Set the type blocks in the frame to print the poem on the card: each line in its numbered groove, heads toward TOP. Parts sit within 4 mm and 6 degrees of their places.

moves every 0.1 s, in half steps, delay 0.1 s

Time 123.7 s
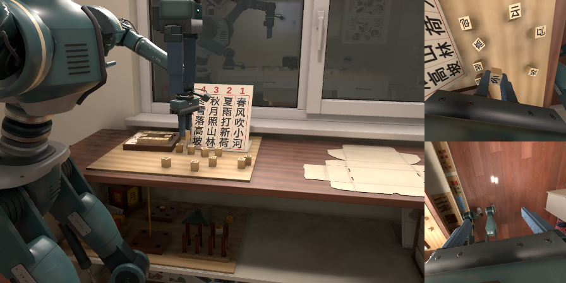C517 R488527409500600500488500401110e424465372 L472599598499600500445499416023e408506620

L436500592503474501500
L436502592503474501500e439476486
L436500592500476500500e445486485
L436500592500476500500
L436500592500476500500
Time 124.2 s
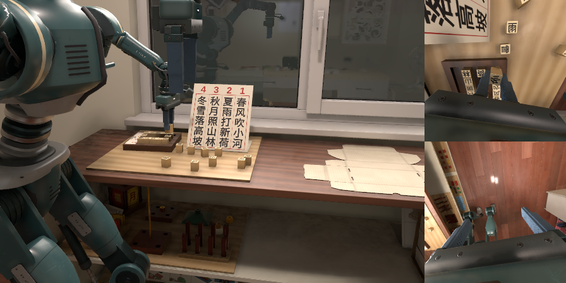C517 R488527409500600500488500401110e424464372 L455599623499600500466500406023e393500616

L435502590503476501500
L435502590502476499500e471500489
L438508587500482500500e477512493
L447514577500488500500
L466520550
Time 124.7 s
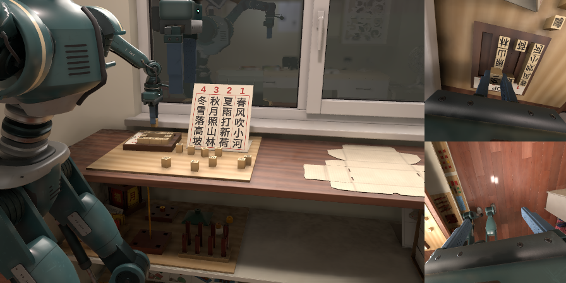C517 R488527409500600500488500401110e424464372 L437600646499600500485500401023e386501614

L486522522
L496514506
hold
L502500499500498500500
L502500499
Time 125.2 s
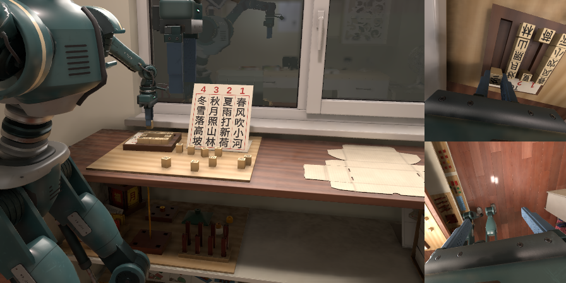C517 R488527409500600500488500401110e424464372 L434603651499600501486500401023e387502614

hold
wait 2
L500506500
L501514502499500498500
L501520502
L498522501
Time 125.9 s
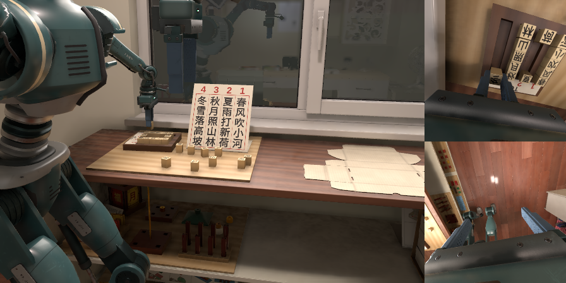C517 R488527409500600500488500401110e424464372 L434605651500600500487500401023e388504615

L497522499
L500520500
L500518500
L498516501
L498516501
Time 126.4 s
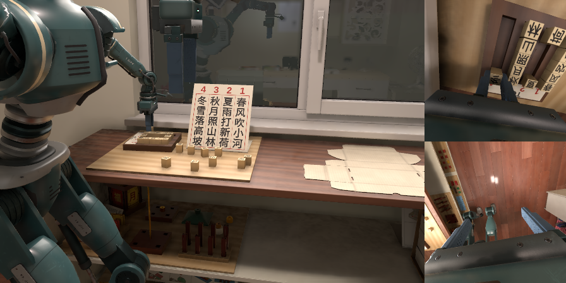C517 R488527409500600500488500401110e424464372 L434611651500600500487500401023e391506616

L500514500
L500508500
hold
hold
L498500501500500500510
L498500501500500500507
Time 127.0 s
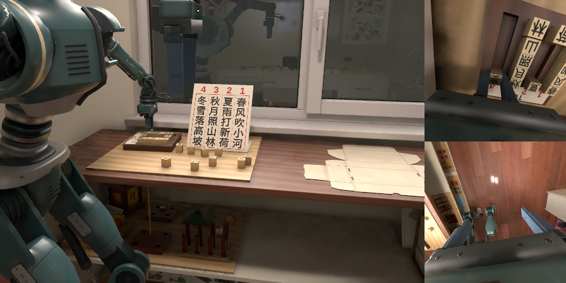C517 R488527409500600500488500401110e424464372 L434613651500600500487500401023e392506616

hold
hold
hold
hold
L500486500e487498495
L502470499
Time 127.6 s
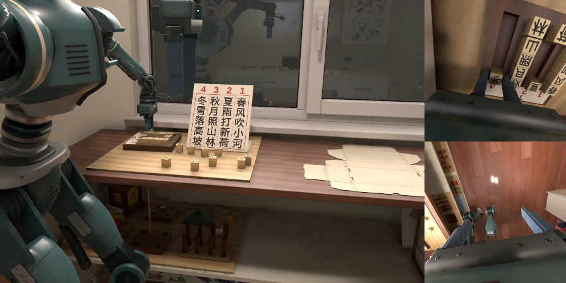C517 R488527409500600500488500401110e424464372 L433613651500600500487500401030e391506616

L503460492
L506458480
L515468451500504500500
L525482423500510500503e488478492
L530492405500514500500e496482495
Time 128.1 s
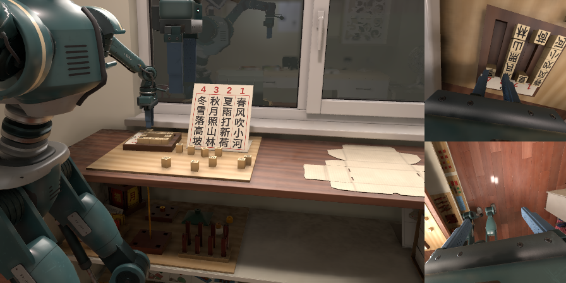C517 R488527409500600500488500401110e424464372 L436604644500600500485500401030e386500613

L530498401498516501500e506484499
L530500401498518501500e510490502
L532500400500518500500e513496505
L532500400500518500500e524502509
L532500400498518501500e532506512
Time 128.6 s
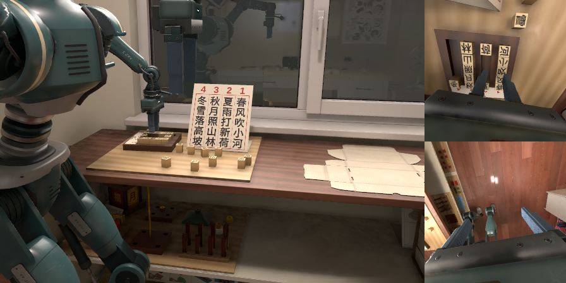C517 R488527409500600500488500401110e424464372 L445603618500600501470501405033e389498614

L532500400498518501500e537512514
L530500401500518500500e540520515
L530500401500518500500e551524516
L531500403498518501500e562532516
L531502403498518501500e575536515
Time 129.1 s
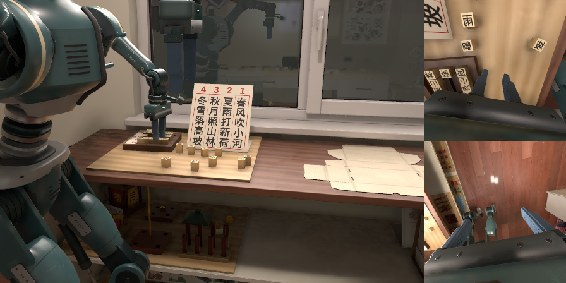C517 R488527409500600500488500401110e424464372 L452603594500600501456500410033e398502618

L532506405500518500500e585540513
L528518415500512500500e589542508
L520526432498506501500
L512526459498504501500
L502520486
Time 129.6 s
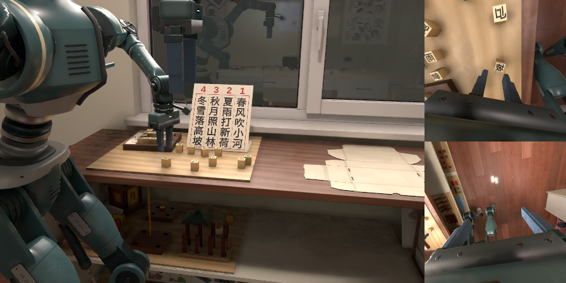C517 R488527409500600500488500401110e424464372 L461607570499600500445499417033e422513620

L502512499
L501504502
L500500500
hold
hold
hold
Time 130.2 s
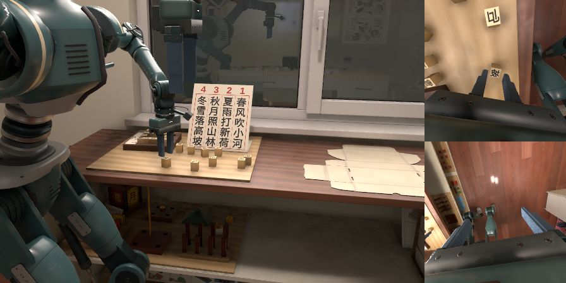C517 R488527409500600500488500401110e424464372 L461609569499600500444499417033e424514620

L500508500
L498518501
L498526501
L498528501
L500524500500498500500
L500516500
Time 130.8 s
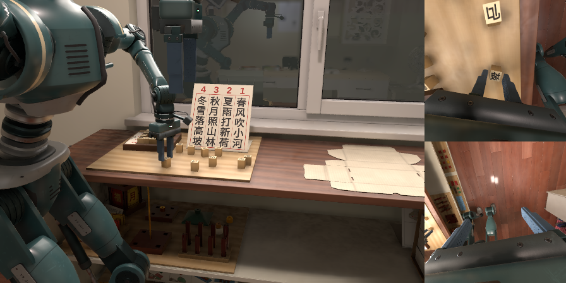C517 R488527409500600500488500401110e424464372 L460615569499600500444499417033e427516619

L500508500
hold
hold
L500500500500500500467
hold
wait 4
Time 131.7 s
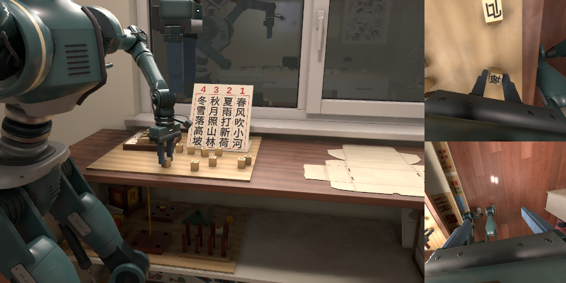C517 R488527409500600500488500401110e424464372 L460616569499600500445499417032e428516619

hold
hold
hold
hold
L500482500
L500462500
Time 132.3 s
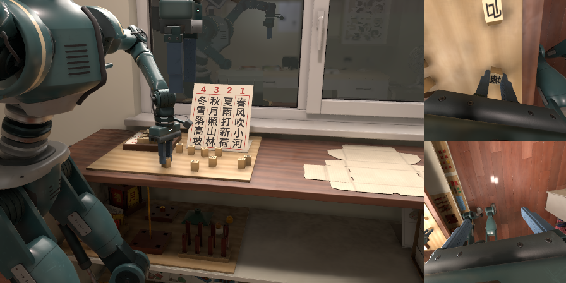C517 R488527409500600500488500401110e424464372 L460616569499600500445499417023e428516619

L500440504500498500500
L499428513502490499500
L500438539500462500500
L498460564501432502500e421474500
L498480573501410502500
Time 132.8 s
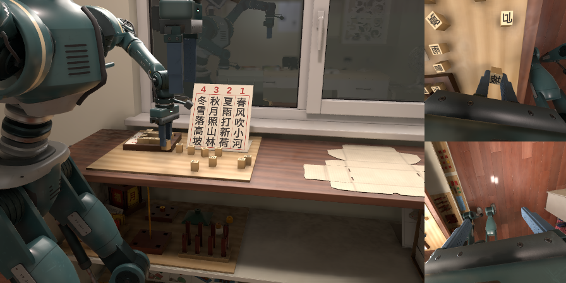C517 R488527409500600500488500401110e424464372 L460600575499600500462499408023e416510620

L499492571500402500500
L498498569500400500500
L498500569500400500500e459496492
L498500569501400502500e466500493
L498500569501400502500e471502493
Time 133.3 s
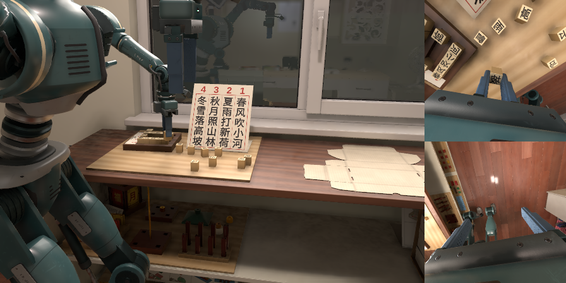C517 R488527409500600500488500401110e424464372 L460599595499600499557499418023e399506618

L499500571503400501500e473500494
L498500569502400499500e480504494
L498500569500400500500e485500496
L498500569500398500500e488502497
L500500568501398502500e493508499
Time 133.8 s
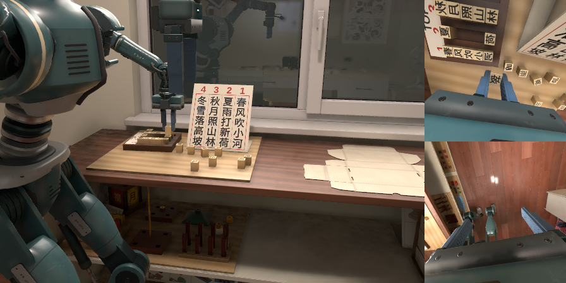C517 R488527409500600500488500401110e424464372 L459599614500600499600500497023e394506617

L500500568501400502500e493508499
L499500571500400500500e500506500
L499500571502400499500e503504501
L498500569503400501500e508506503
L498502569501402502500e511508504
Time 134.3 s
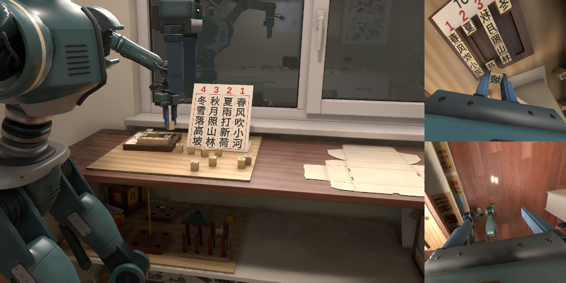C517 R488527409500600500488500401110e424464372 L458599632500600500562500578023e394508617

L499508575500412500500
L498516578500426500500
L500520555502456499500
L499520527502484499500
L500512509
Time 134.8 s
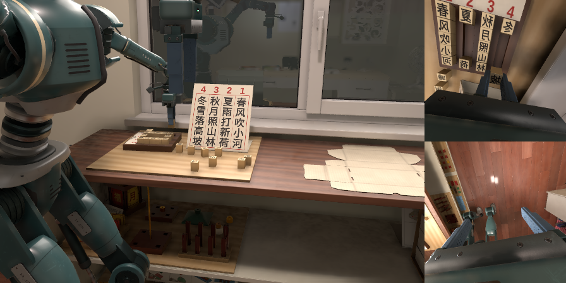C517 R488527409500600500488500401110e424464372 L458603648500600501513499599023e399510618

hold
L500500500500500500500
hold
L500500500
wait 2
L502508499
L504516498501500502500
L503522501
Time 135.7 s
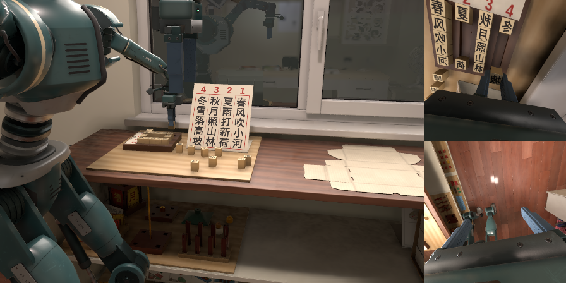C517 R488527409500600500488500401110e424464372 L458604648500600501513499599023e401510619

L500522500
L500522500
L502520499e510510502
L502518499
L502516499
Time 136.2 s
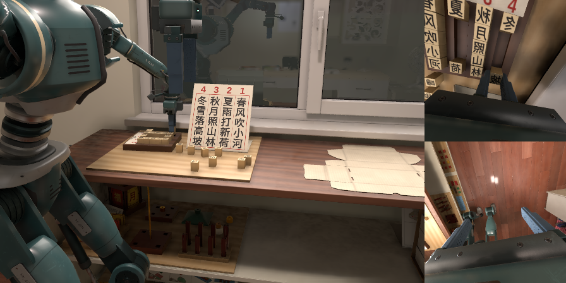C517 R488527409500600500488500401110e424464372 L458609648500600501513499599023e404511619

L502514499
L500514500
L500508500
hold
hold
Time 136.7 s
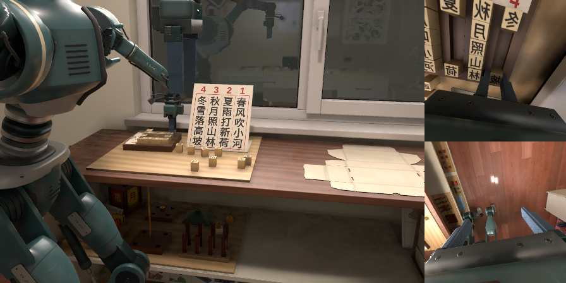C517 R488527409500600500488500401110e424464372 L458613648500600501513499599023e406512620

hold
L500500500500500500510
L500500500500500500507
hold
hold
hold
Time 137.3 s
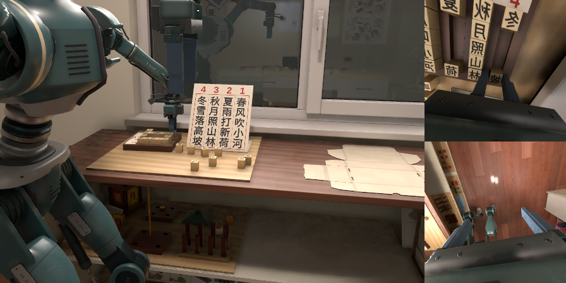C517 R488527409500600500488500401110e424464372 L458613648500600501513499599030e406512620

hold
L500486500
L499468498
L500458489
L500458476500506500500
L497468444500522500500e464488492
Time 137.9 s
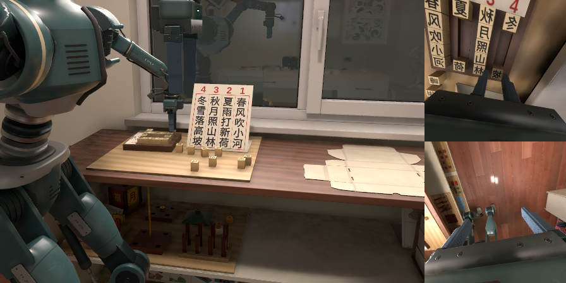C517 R488527409500600500488500401110e424464372 L458606646500600501513499599030e402511619

L496482414500536500503e468490492
L505492399500548500500e478492495
L518498398500554500500e500494500
L537500402498556501500e529500507
L557500411498558501500e549510511
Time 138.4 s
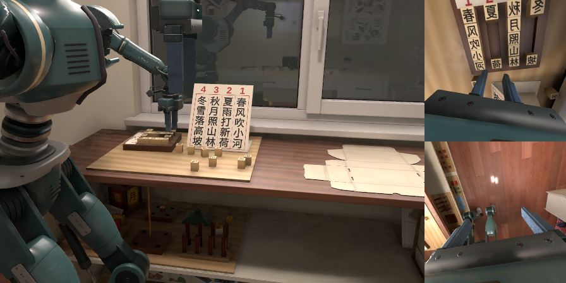C517 R488527409500600500488500401110e424464372 L461603623500600501550499587033e396508618

L573500423498558501500
L583498432498556501500
L589500438500556500500
L588504443500554500500
L578516450500544500500
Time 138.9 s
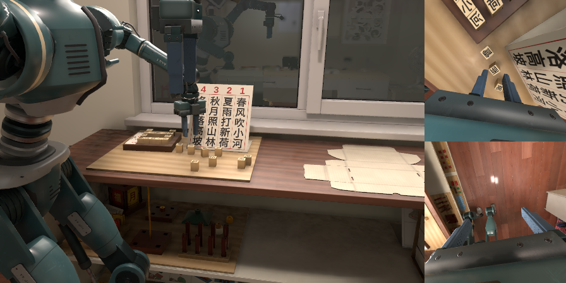C517 R488527409500600500488500401110e424464372 L484603603500600501589500545033e420513620

L563528459500528500500
L536528477499514498500
L514522492
L502512499
L500504500500500500500
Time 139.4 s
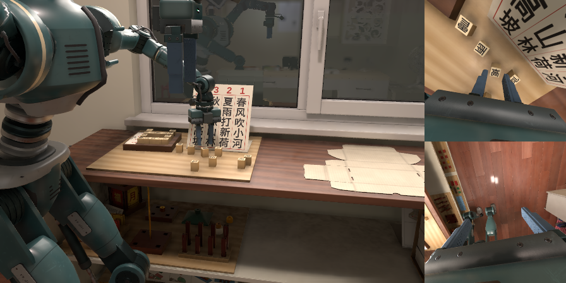C517 R488527409500600500488500401110e424464372 L493609597500600500595500532033e432516618

hold
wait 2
L500508500
L500518500
L500528500
L499530503
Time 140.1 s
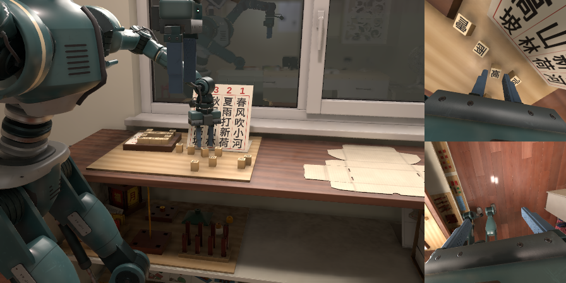C517 R488527409500600500488500401110e424464372 L493610597500600500595500532033e433516618

L500526500
L500516500
L500508500
hold
hold
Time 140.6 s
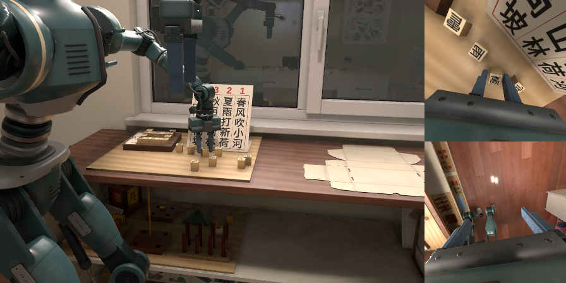C517 R488527409500600500488500401110e424464372 L493616597500600501595500532033e435518618

L500500500500500500467
hold
hold
hold
hold
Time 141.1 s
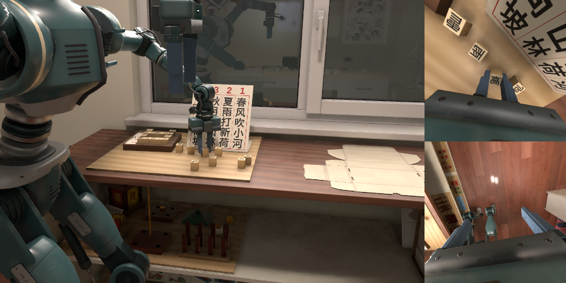C517 R488527409500600500488500401110e424464372 L493616597500600501595500532023e435518618

hold
L500484500
L500464500
L498440501500498500500
L490428507500494500500
L467436524500476500500
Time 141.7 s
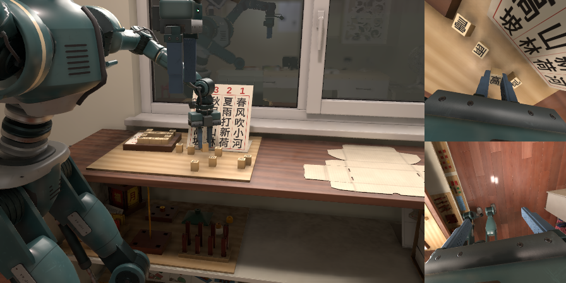C517 R488527409500600500488500401110e424464372 L493607597500600500594500533023e429515619

L440456542500458500500
Re500500500 L422476557500442500500e404486506
L414492563498432501500
L417500568498430501500
L421500577501430502500
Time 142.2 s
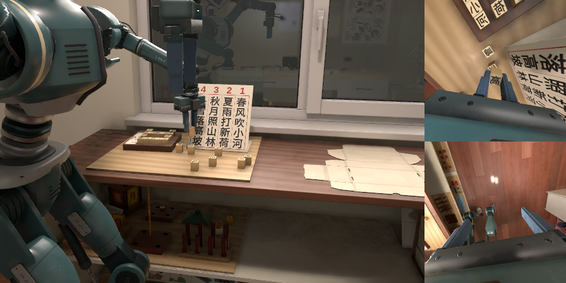C517 R488527409500600500488500401110e424464372 L475599610501600500569500573023e405510620

L430500584501428502500e431490487
L440500591500432500500e449496488
L449502595500446500500e463498490
L455502599500462500500e480500494
L461508594500480500500e490508498
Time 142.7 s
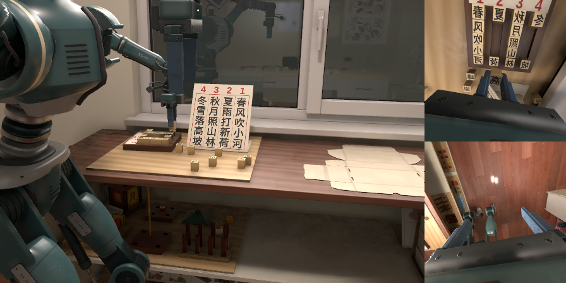C517 R488527409500600500488500401110e424465372 L458599634500600500518500598023e393509617

L468514585
L479520556
L492522526
L499514507
hold
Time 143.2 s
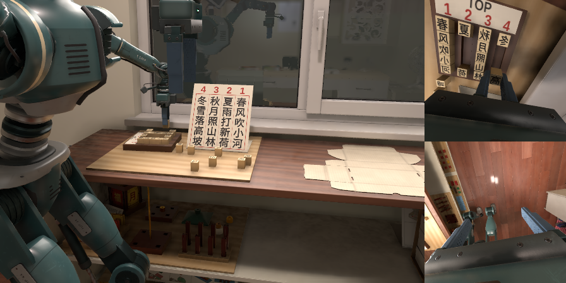C517 R488527409500600500488500401110e424464372 L451603649500600500513500599023e394511617

hold
hold
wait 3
L501508497
L501516497501500502500
L502522499
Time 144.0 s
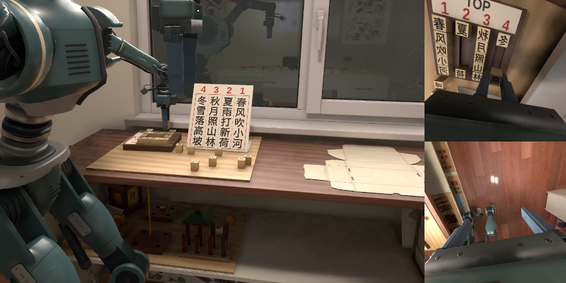C517 R488527409500600500488500401110e424464372 L451604649500600500513500599023e395511617

L503522501
L500522500
L500520500
L502518499
L502516499
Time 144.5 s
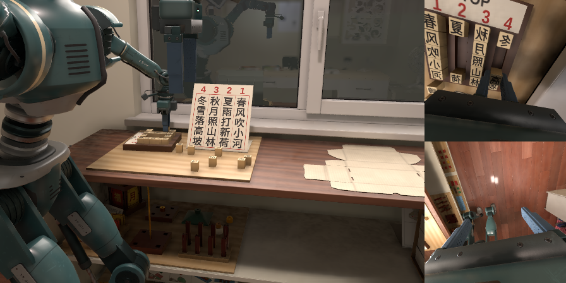C517 R488527409500600500488500401110e424464372 L452610649499600500513500599023e399512618

L502516499
L502514499
hold
L500502500
hold
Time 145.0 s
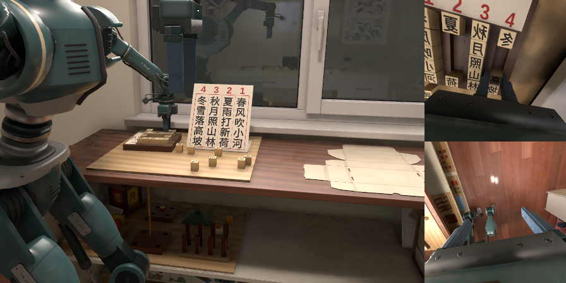C517 R488527409500600500488500401110e424464372 L452613649499600501513499599023e401512619

hold
L500500500500500500510
L500500500500500500507
hold
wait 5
L500488500e488502499
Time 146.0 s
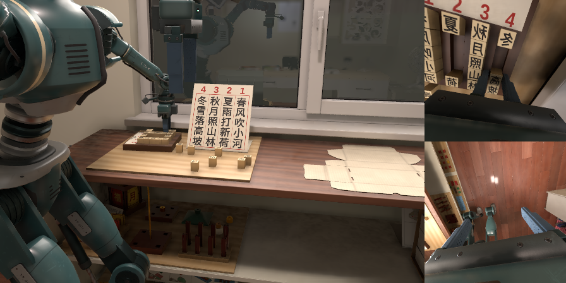C517 R488527409500600500488500401110e424464372 L452613649499600501513499599030e401512619

L500474500e479502496
L499458494500502500500
L502448484500506500500
L502444460500520500500
L503446437500534500500
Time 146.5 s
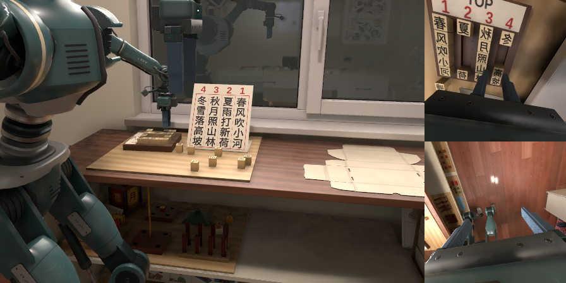C517 R488527409500600500488500401110e424464372 L452602644499600501519500598030e393510617

L502450422500542500500
L504456415500544500500e466486487
L503460418500540500500e473492488
L503462424498534501500e481492491
L501472443498522501500
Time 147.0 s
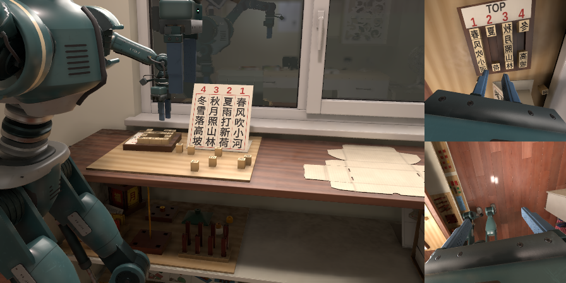C517 R488527409500600500488500401110e424464372 L453590623500600501553499585030e385506614

L502484464
L502494484
hold
hold
L500500500
hold
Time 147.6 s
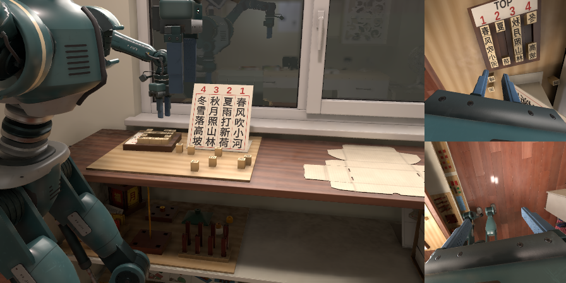C517 R488527409500600500488500401110e424464372 L454588619500600500556500583030e384505613

B501500500
B502500500
B504500500
B506500499
B507500499
B508500499
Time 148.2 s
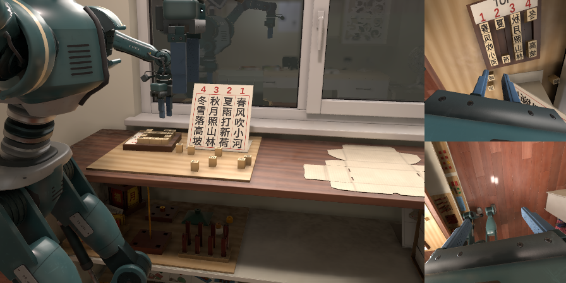C517 R490527409500600500488500401110e426464372 L456588618500600500556500583030e387505613

B509500499
B510500499
B510500499
B511500499
B510500499
